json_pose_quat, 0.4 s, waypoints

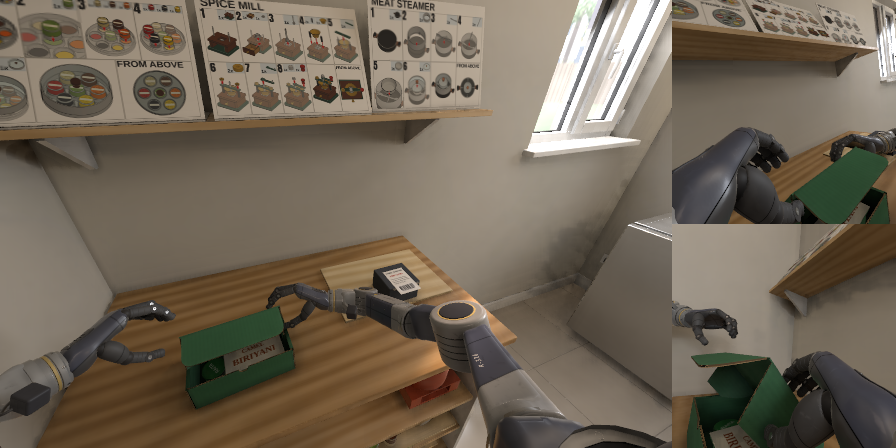R 631 -51 131, -4 87 -49, 57 42 71, 51, tips 15 14 124, 21 80 126, 4 79 125, -13 80 122, -28 82 109. L 561 179 235, 27 -68 -69, -80 24 -55, 50, tips 15 -14 125, 21 -80 125, 4 -79 126, -12 -80 122, -27 -82 109. Base. Camera 120 -31 673, 83 -29 -48, -33 -94 0
{"right": {"position": [0.631, -0.051, 0.131], "rotation": [0.168, -0.245, -0.826, -0.478], "gripper": 0.051, "thumb": [0.015, 0.014, 0.124], "index": [0.021, 0.080, 0.126], "middle": [0.004, 0.079, 0.125], "ring": [-0.013, 0.080, 0.122], "little": [-0.028, 0.082, 0.109]}, "left": {"position": [0.561, 0.179, 0.235], "rotation": [0.065, 0.476, -0.786, 0.391], "gripper": 0.050, "thumb": [0.015, -0.014, 0.125], "index": [0.021, -0.080, 0.125], "middle": [0.004, -0.079, 0.126], "ring": [-0.012, -0.080, 0.122], "little": [-0.027, -0.082, 0.109]}, "base": [0.000, 0.000, 0.000]}

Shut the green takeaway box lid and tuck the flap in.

{"right": {"position": [0.631, -0.050, 0.130], "gripper": 0.036, "thumb": [0.016, 0.016, 0.124], "index": [0.021, 0.075, 0.125], "middle": [0.004, 0.080, 0.125]}, "left": {"position": [0.558, 0.109, 0.248], "rotation": [0.018, 0.589, -0.748, 0.304], "ring": [-0.012, -0.079, 0.122]}}
